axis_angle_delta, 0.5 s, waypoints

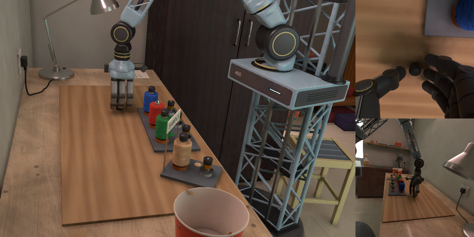R 581 -274 44, 0 0 -100, 29 96 0, 33, tips 0 -29 176, 30 26 178, 0 27 178, -30 27 178. Camera 1171 1009 623, -52 -75 -41, -85 52 11

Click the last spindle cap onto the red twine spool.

position: 0.0 0.0 -1.1; rotation: -0.13 -0.99 -0.10 0.1; gripper: 2.3; thumb: 0.0 0.5 0.0; index: 0.0 -0.4 0.0; middle: 0.0 -0.5 0.0; ring: 0.0 -0.5 0.0
